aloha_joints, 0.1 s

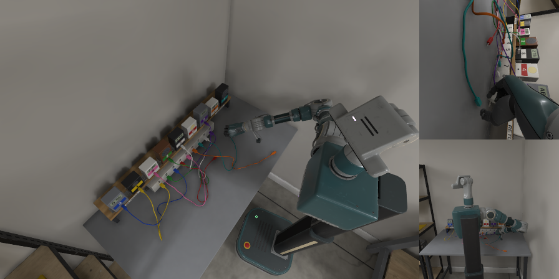R joints -1 63 -32 97 15 -11 -14, 510 -349 35, 60 -38 -70, 54 84 2, 16, tips 16 25 124, 15 68 125, 7 44 74, -10 40 66, -21 39 60. Torso joints 814. Base. Camera 291 403 1119, 23 -50 -83, -91 -42 0
[-0.012, 1.094, -0.564, 1.695, 0.261, -0.199, -0.244, 0.17, 0.016, 0.025, 0.124, 0.015, 0.068, 0.125, 0.007, 0.044, 0.074, -0.010, 0.040, 0.066, -0.021, 0.039, 0.060, 0.814, 0.000, 0.000, 0.000]

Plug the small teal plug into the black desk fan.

[0.014, 1.071, -0.606, 1.641, 0.260, -0.156, -0.266, 0.17, 0.016, 0.025, 0.124, 0.015, 0.068, 0.125, 0.006, 0.044, 0.074, -0.010, 0.040, 0.066, -0.021, 0.039, 0.060, 0.814, 0.000, 0.000, 0.000]
